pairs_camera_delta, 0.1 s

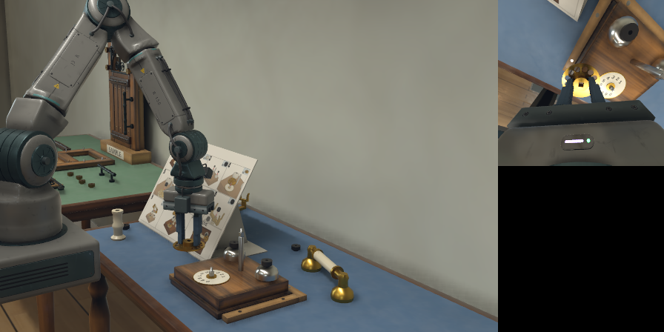R -142 173 1427, -2 97 22, 94 9 -32, 29. Base. Camera 606, 2 -97 -23

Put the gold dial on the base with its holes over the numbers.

position x=+24 y=-9 z=-29 rotation rx=+0.4 ry=-22.4 rz=-5.2 grip=-29
